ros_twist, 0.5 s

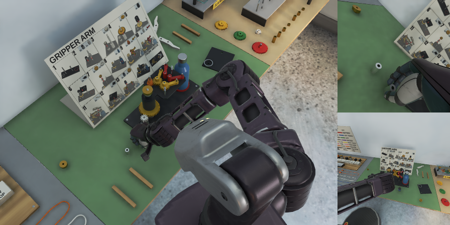R 472 -35 22, 0 0 -100, 94 35 0, 11, tips 13 27 105, 20 52 105, 5 50 106, -8 34 55, -18 33 50. Base. Camera -8 121 1022, 46 -26 -85, -49 -87 0

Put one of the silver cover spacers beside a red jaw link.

twist: {linear: {x: 0.000, y: 0.000, z: 0.000}, angular: {x: 0.00, y: 0.00, z: 0.00}}
gripper: {position: 0.000}
thumb: {thumb_x: 0.001, thumb_y: 0.014, thumb_z: -0.003}
index: {index_x: -0.001, index_y: -0.003, index_z: -0.001}
middle: {middle_x: 0.000, middle_y: -0.010, middle_z: -0.003}
ring: {ring_x: 0.000, ring_y: 0.000, ring_z: -0.003}
little: {little_x: 0.001, little_y: 0.000, little_z: -0.003}
cmd_vel: {linear: {x: 0.000, y: 0.000}, angular: {z: 0.000}}
